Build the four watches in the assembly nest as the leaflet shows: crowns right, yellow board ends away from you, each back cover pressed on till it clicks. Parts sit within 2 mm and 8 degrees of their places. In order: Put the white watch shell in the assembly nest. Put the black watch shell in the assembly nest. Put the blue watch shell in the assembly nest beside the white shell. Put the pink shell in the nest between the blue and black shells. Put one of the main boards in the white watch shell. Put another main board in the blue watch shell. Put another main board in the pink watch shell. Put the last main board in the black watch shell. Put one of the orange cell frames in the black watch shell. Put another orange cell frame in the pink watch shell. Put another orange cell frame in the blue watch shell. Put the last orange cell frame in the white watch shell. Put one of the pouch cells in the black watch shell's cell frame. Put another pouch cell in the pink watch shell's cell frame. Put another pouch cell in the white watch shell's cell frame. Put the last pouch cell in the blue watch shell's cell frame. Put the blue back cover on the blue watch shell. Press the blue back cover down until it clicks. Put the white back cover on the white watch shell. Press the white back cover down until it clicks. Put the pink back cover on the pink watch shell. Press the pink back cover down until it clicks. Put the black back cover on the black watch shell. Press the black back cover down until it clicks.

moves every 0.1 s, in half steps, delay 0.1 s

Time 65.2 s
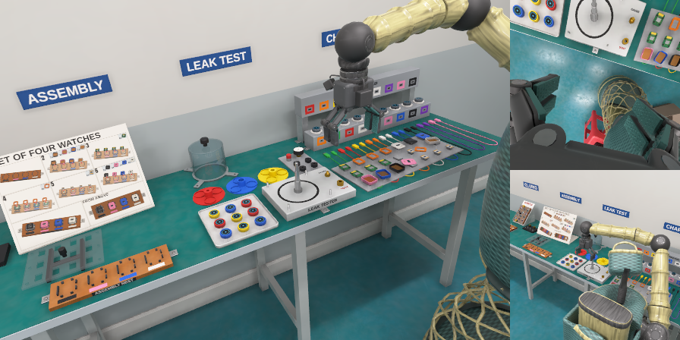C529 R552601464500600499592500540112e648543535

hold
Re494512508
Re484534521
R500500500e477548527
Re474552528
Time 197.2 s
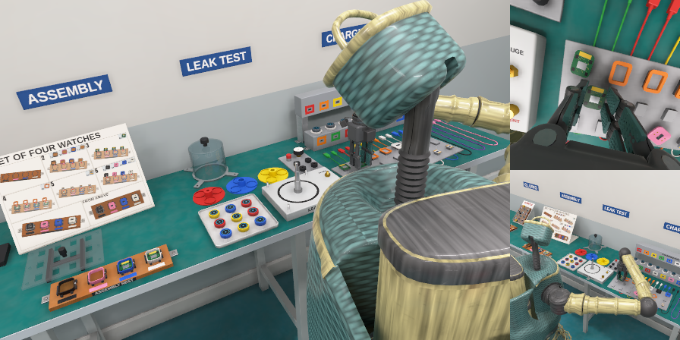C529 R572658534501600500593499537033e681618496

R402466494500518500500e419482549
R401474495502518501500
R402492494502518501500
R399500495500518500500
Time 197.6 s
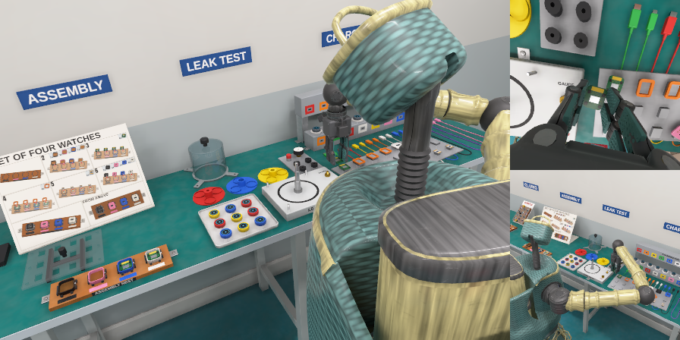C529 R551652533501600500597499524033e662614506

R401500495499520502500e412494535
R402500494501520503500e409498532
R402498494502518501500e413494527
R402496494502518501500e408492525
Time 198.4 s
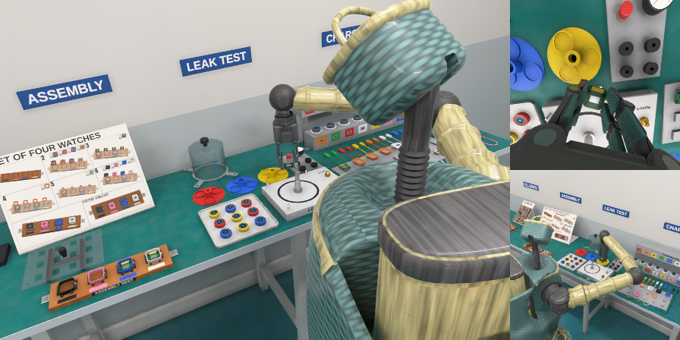C529 R507652531501600499600499494033e624610517

R466498498
hold
R497500501
hold
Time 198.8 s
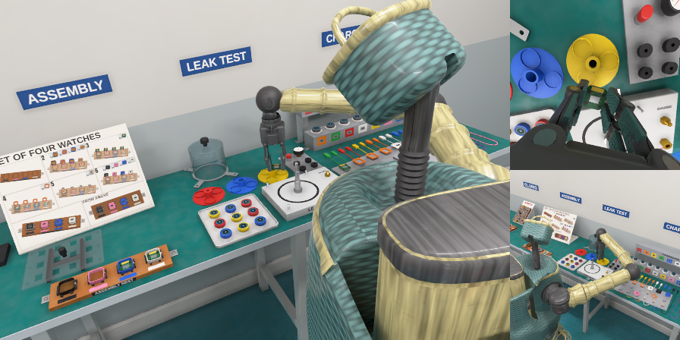C529 R503652531501600500600499492033e620609517

hold
hold
hold
R504500500500502500500
hold
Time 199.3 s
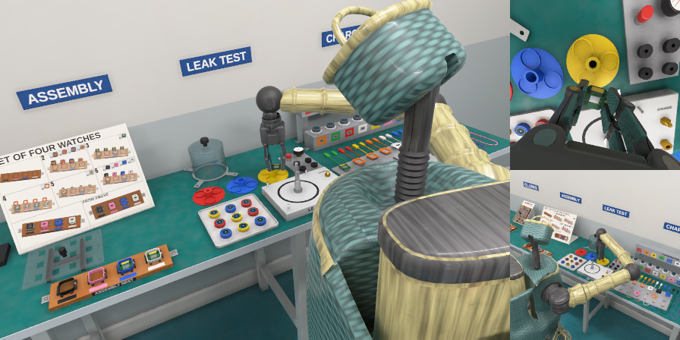C529 R503652531501600500600499491033e620609517

R502498501
hold
hold
hold
R498500499 B500500502
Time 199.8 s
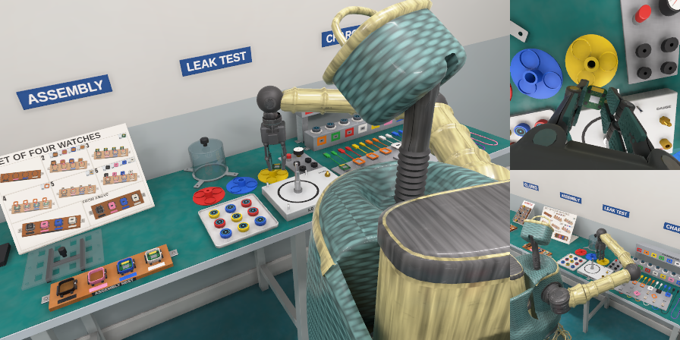C529 R503652531501600500600499491033e620609517

B500500510
B500500522
R496500498 B500500534
B500500544
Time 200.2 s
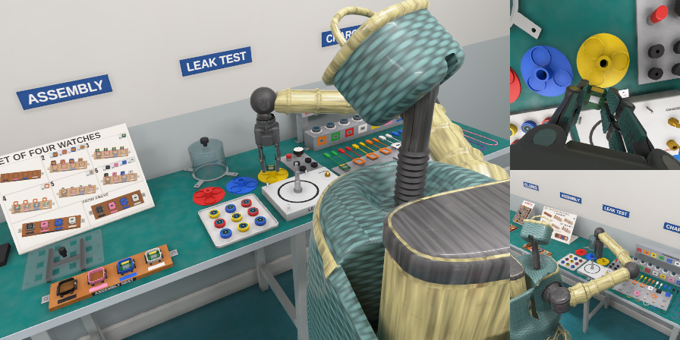C529 R493652528501600500600499497033e611609521

B500500554
R498500499500498500500 B500500562
B500500569
B500500573
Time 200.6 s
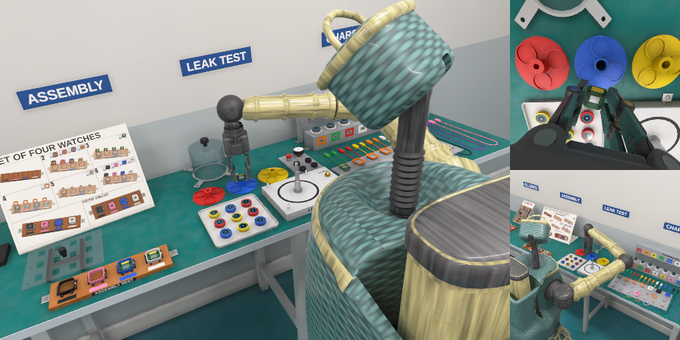C529 R460652511501600500598499519033e581609528

R498500499 B500500576
B500500578
R499500497 B500500578
B500500576
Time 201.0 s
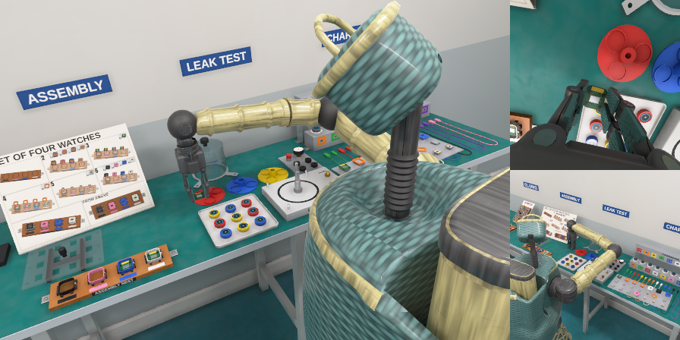C529 R431652488501600500592499539033e541609529

B500500571
R502498501 B500500565
B500500558
B500500550
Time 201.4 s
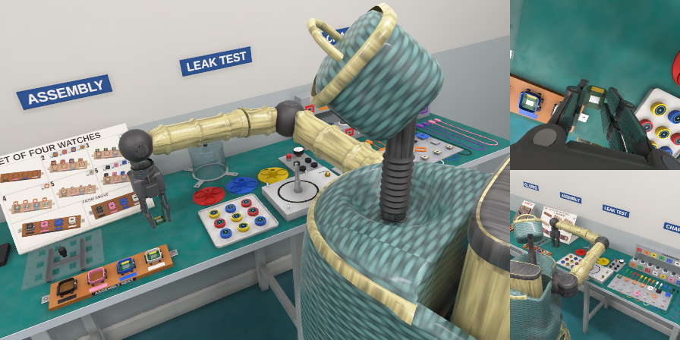C529 R408652461501600501583499556033e508609523

B500500539
R502500501 B500500529
R501500503 B500500517
R503500503
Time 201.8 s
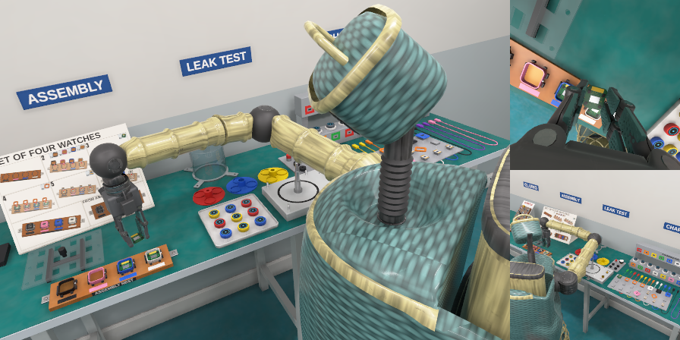C529 R400652447501600501577499564033e494609518

R503498503
hold
hold
R488500488500504500500
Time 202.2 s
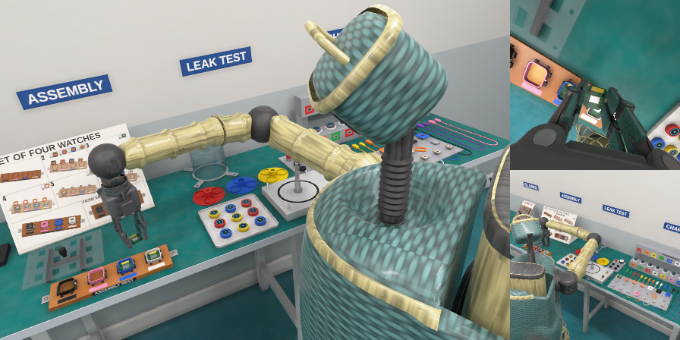C529 R400652447501600501577499563033e494609519

R476502476500510500500
R458508462500514500500
R448512450500518500500
R441518445500522500500
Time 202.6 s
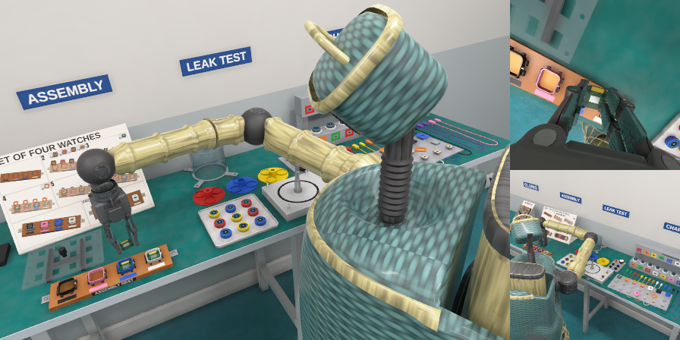C529 R392653440502600500583499555033e486609512

R441520445501522503500e447510448
R446522450501518503500
R453522457499516502500
R467516470499512502500
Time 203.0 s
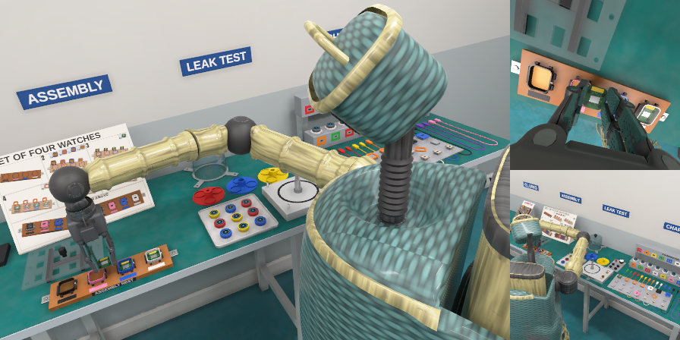C529 R380658430502600500590498543033e475610500

R480510480499508502500
hold
R499502497
hold
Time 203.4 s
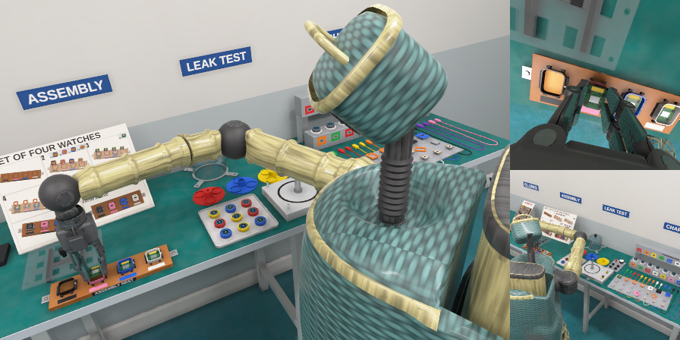C529 R378659427501600500592499540033e473611498

R500500500
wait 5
R498502499
R499506497503500499500
R499506497
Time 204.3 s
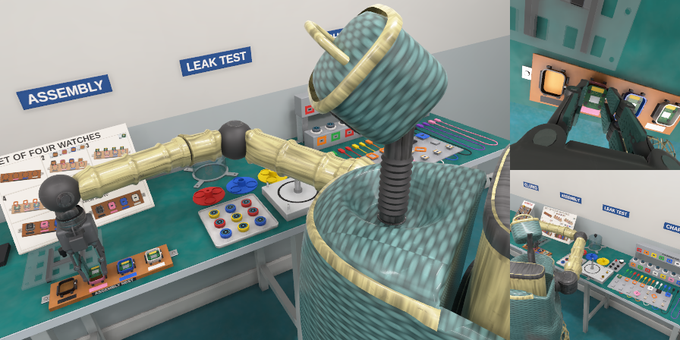C529 R377660427501600500592499540033e473611498

R501504498
R500502500
hold
hold
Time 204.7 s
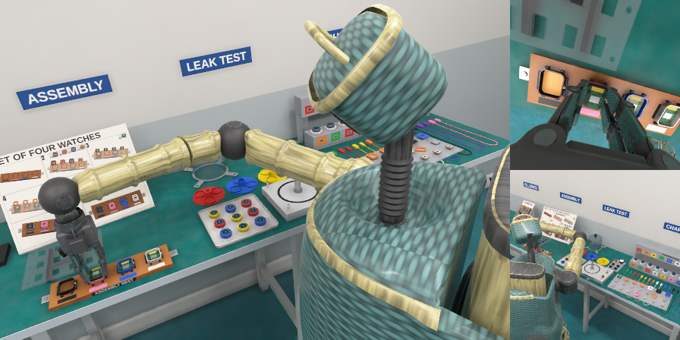C529 R377661427501600501592498540033e473611497

hold
R501498498500500500510
R501500498500500500506
hold
R500500500
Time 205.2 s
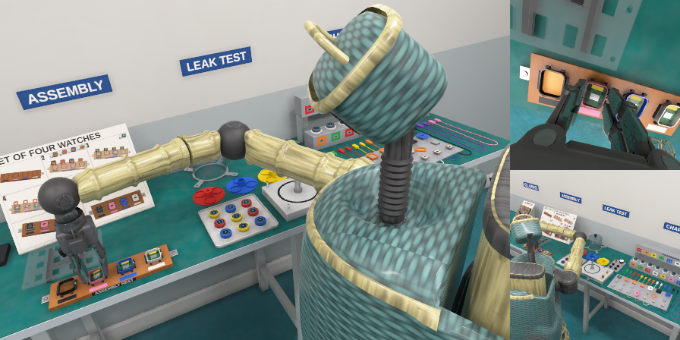C529 R377661427501600501592498540039e472611497

hold
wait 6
R506488505
R516476514
R534476533
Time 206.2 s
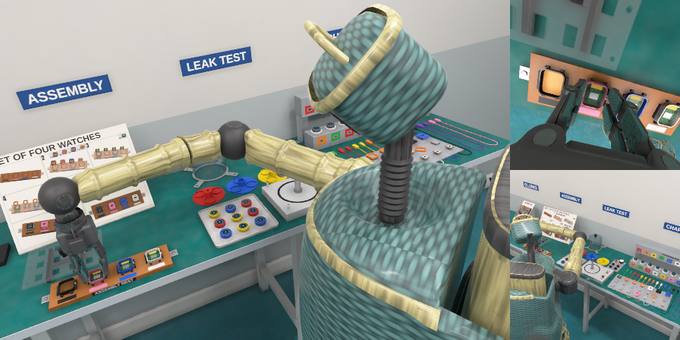C529 R378659427501600501592498540039e474610499

R550482549e548498554
R574478570e567498571
R590470584e589496586
R601476593498502499500
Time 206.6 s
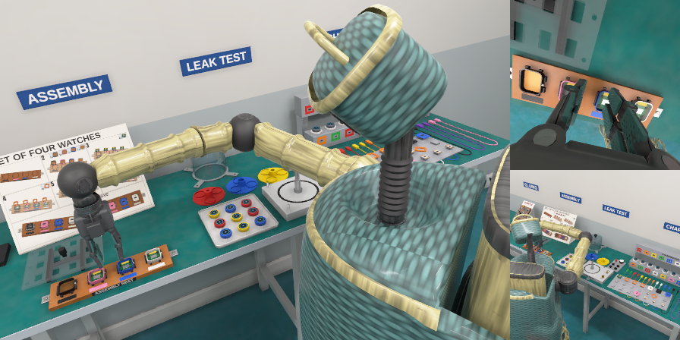C529 R391654439501600501592499540039e488609513

R606492596
R609500595
R612500594501502498500e621512576
R614500593e627516570
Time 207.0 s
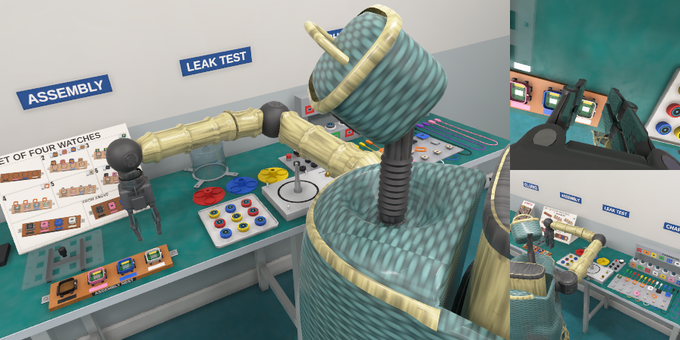C529 R414652459500600500592500539039e513610531

R615502591e629512560
R614500588e631506550
R614500584499502497500e638508544
R617500585e641514537
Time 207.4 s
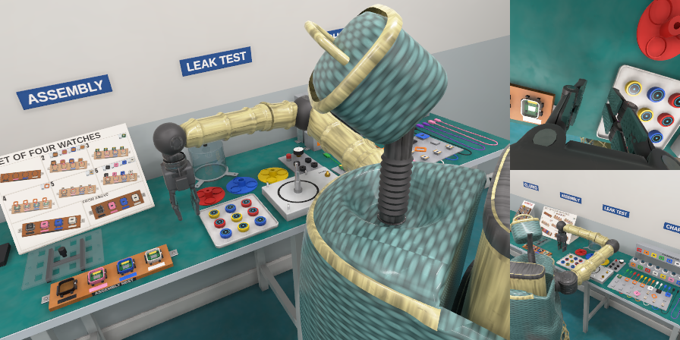C529 R442652481500600500593500537039e543612543

R618500583501502498500e645512528
R619500582e648510518
R621500578e645516508
R621498576499502497500
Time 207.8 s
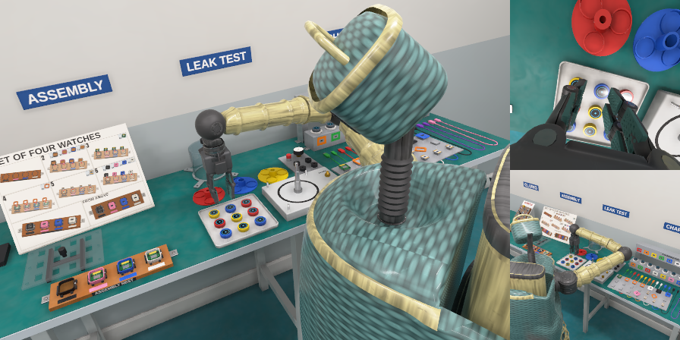C529 R468652498500600501593500537039e575615547

R623500577
R622500574
R624500571501502498500e649518470
R625500569e644522462
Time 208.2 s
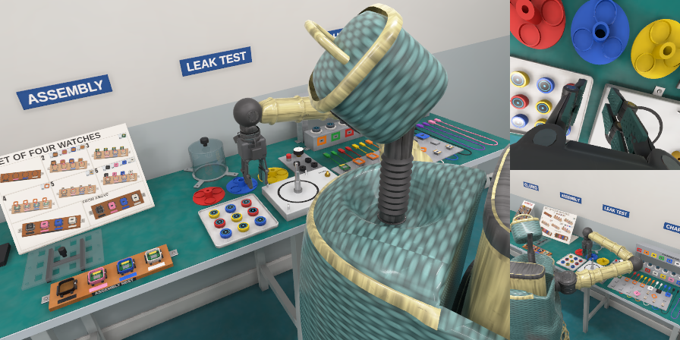C529 R495652514500600500594500535039e608618543

R627500568
R630498567
R631498565501502498500
R632500563
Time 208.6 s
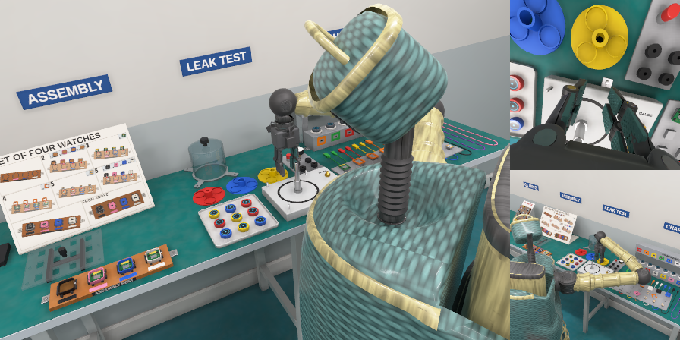C529 R519652526500600500594500535039e639622530

R630500562501502498500
R627500559
R621500552
R601502543e572510436
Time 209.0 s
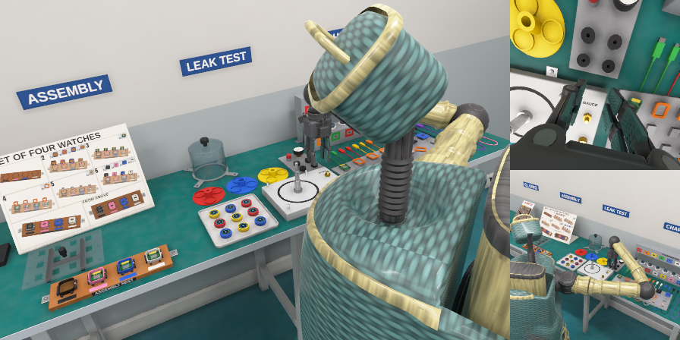C529 R550652540500600500594500534039e662626513

R576508532501502498500e553504449
R548530519
R526548510
R509534504
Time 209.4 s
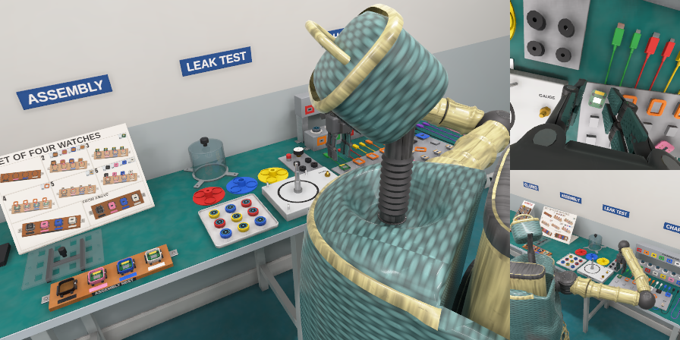C529 R562657545500600500594500533039e671628504

R504512502
hold
hold
hold
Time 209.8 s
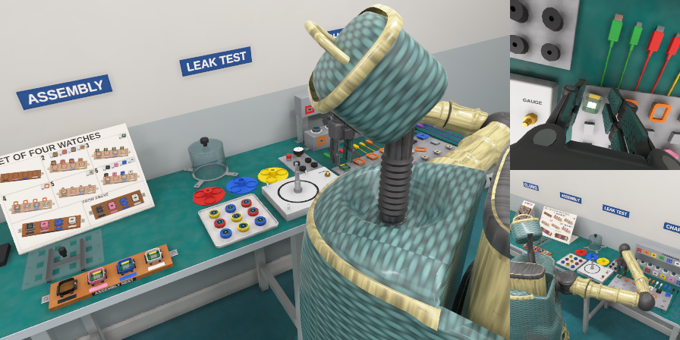C529 R563660545501600500594499533039e672628504

R496498498
R496502498
R498510499
R500514500
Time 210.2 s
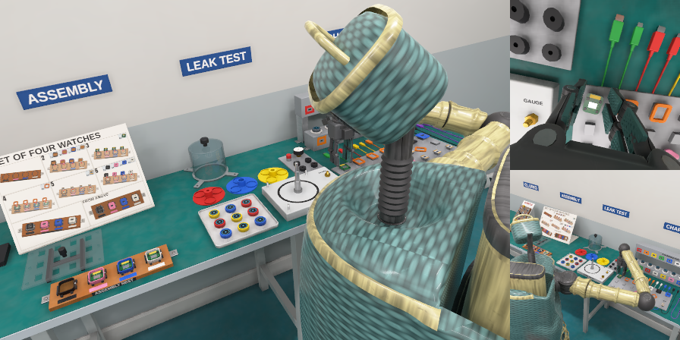C529 R562661545501600500594499533039e671628504

R501514498
R501510498
R500506500
R498502499
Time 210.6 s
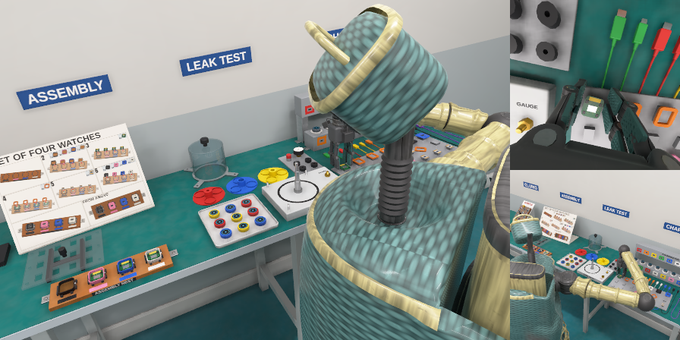C529 R562664545501600500594499533039e672628503

hold
R501498498500500500490
hold
hold
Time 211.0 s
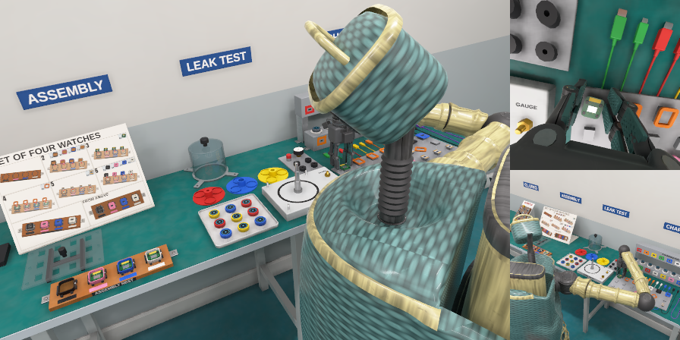C529 R562664545501600500594499533033e672628503

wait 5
R498498499
hold
hold
hold
R491480496
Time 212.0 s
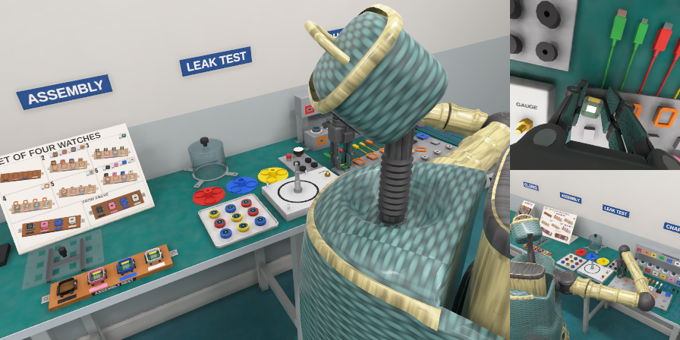C529 R562664545501600500594499533033e672628503

R484458493
R467446485
R448448475
R420466464
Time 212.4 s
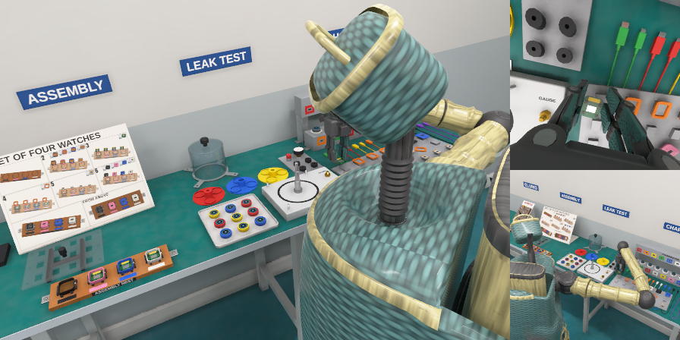C529 R553653541501600500594499533033e666627510

R399488452500498500500
R384498446
R379500442
R376500438
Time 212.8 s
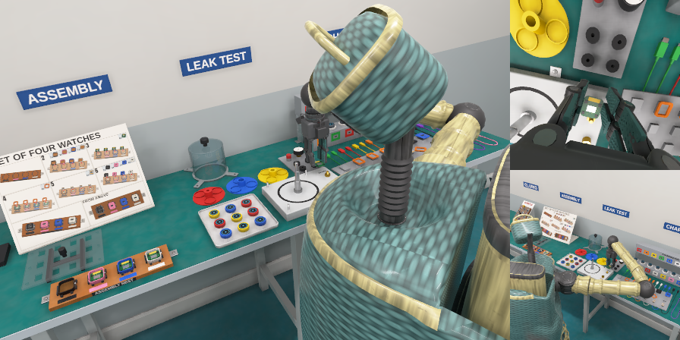C529 R528652530501600501594499534033e647623525

R376500438499498502500
R379498437e374486562
R378498435499498502500
R378502435
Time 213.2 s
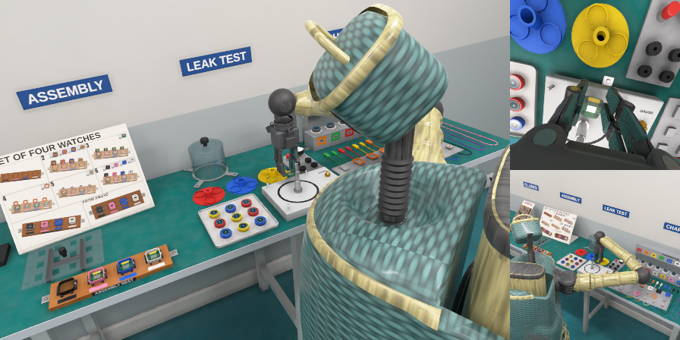C529 R502652516501600500594499535033e619619539

R378498435
R381498434499498502500e355486530
R381500434e357490521
R381500434e355488512
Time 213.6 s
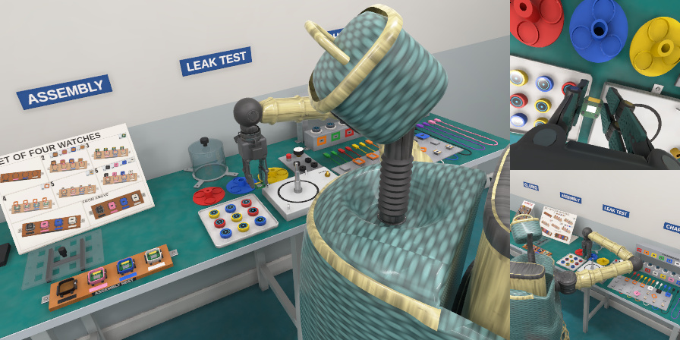C529 R476652502501600500593499536033e588616546

R382498432e358488504
R382498430500498500500e359486496
R382500430e359488487
R383502428e363490478
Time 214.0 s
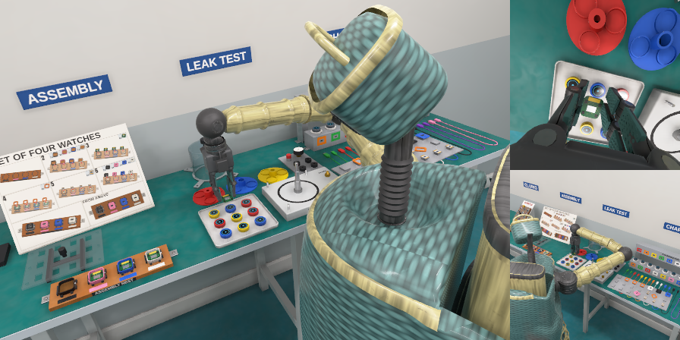C529 R454652489502600500593498537033e556613546

R385500429e368492472
R385500429501498503500e371494464
R384498426e375490457
R385502424499498502500e378492450
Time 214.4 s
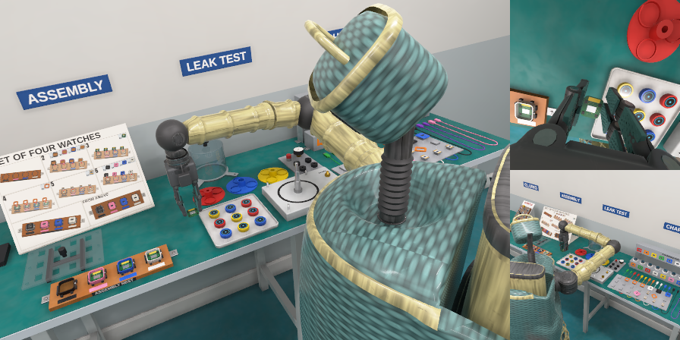C529 R429652473502600500593498537033e527611538

R388498428e383490443
R388498426e389496439
R387500425e390494431
R386500423501498503500e392494423
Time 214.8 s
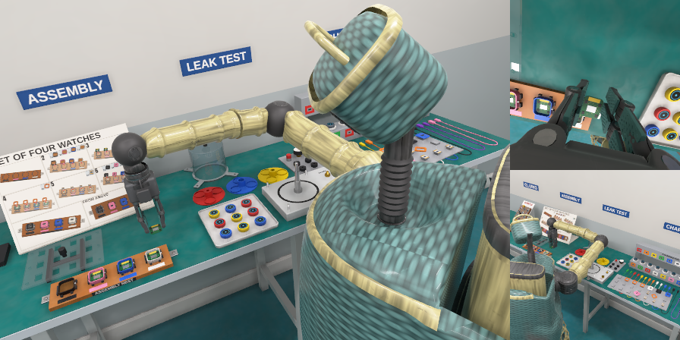C529 R404652457502600500593498538033e501609524

R387500423e400496420
R392500423
R392504423
R396520425501498503500
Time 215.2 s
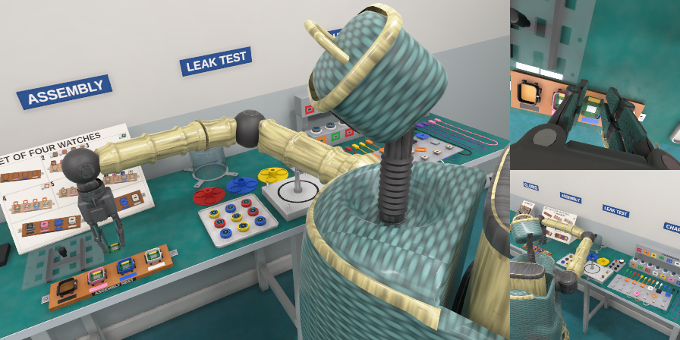C529 R380652440502600500592498539033e479608504

R400534429
R415532440e438518418
R431522449e449518427
R452510465
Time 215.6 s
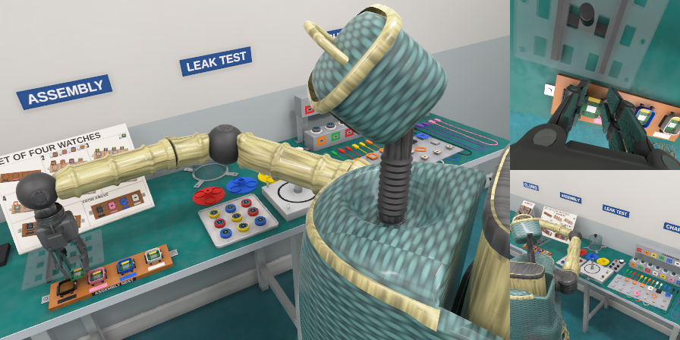C529 R362659426502600500592498539033e464611485

R471504482
R486500496
R497500501499498502500
hold
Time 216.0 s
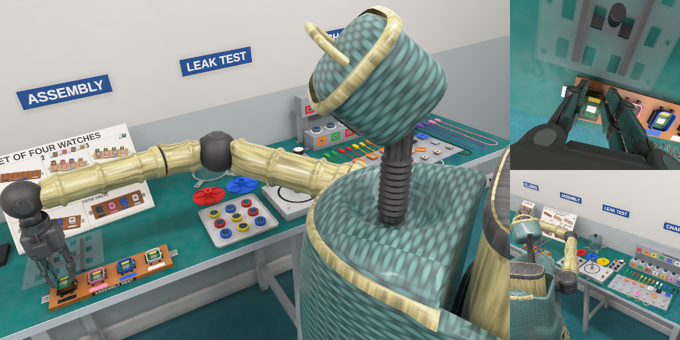C529 R358659423501600500592499540033e462611481

hold
R499500502
R500500504
R501502503
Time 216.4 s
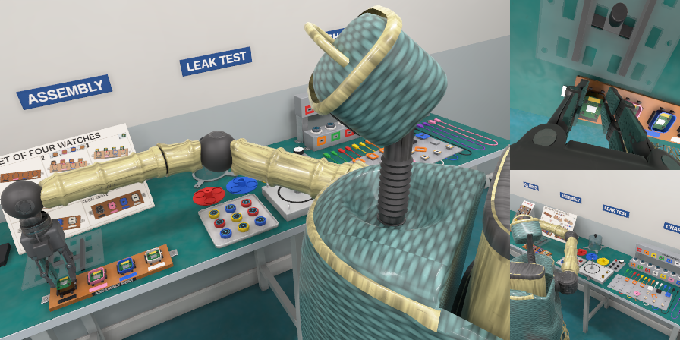C529 R358659424501600500591499540033e462611481

R500504500
R498506499
R500504500
R500502500
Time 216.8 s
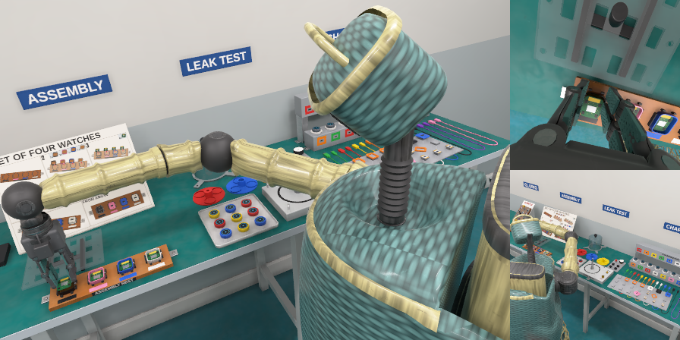C529 R358660424501600500591499540033e462612481

hold
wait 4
R503500499
R503500497
R501500498
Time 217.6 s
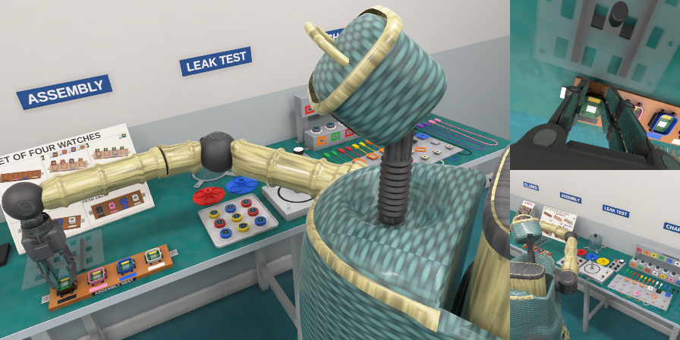C529 R358660423501600500591499540033e462612482

hold
hold
R500498500
R501496503
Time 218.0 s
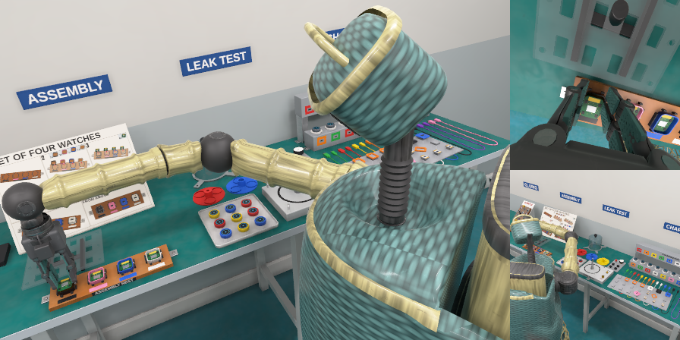C529 R358660423501600500591499540033e462612482

R501498503
R501502503
hold
hold
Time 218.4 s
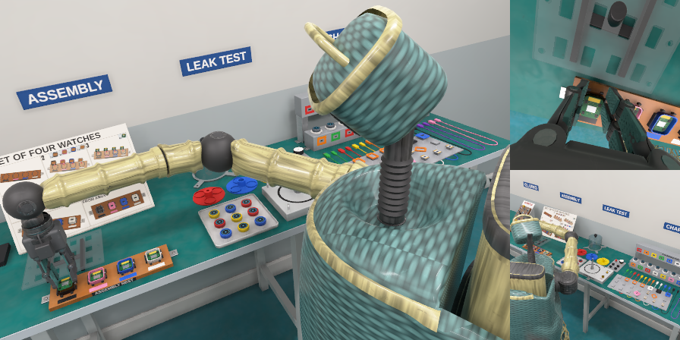C529 R358661424501600500591499540033e462612482

hold
R500500500500500500510
R500500500500500500507
hold
hold
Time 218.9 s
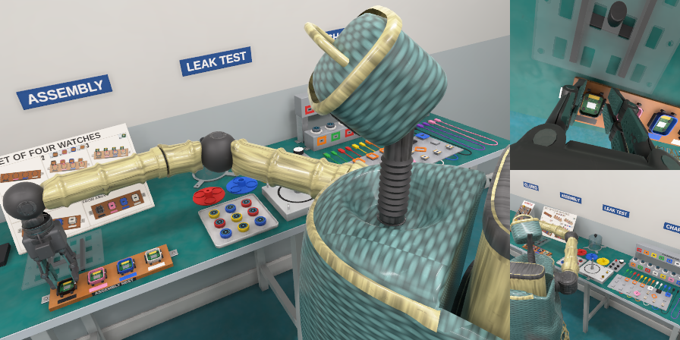C529 R358661424501600500591499540040e462612482

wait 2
R505486504
R513474510500498500500
R530474526500492500500
R548482539500488500500
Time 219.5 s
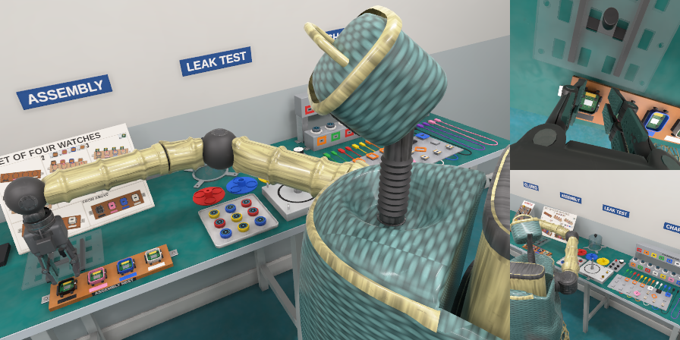C529 R361657427501600500590499543040e465610486

R563478555500484500500
R574472564500482500500
R579480568501482498500e566502582
R580494571499482497500e568506579
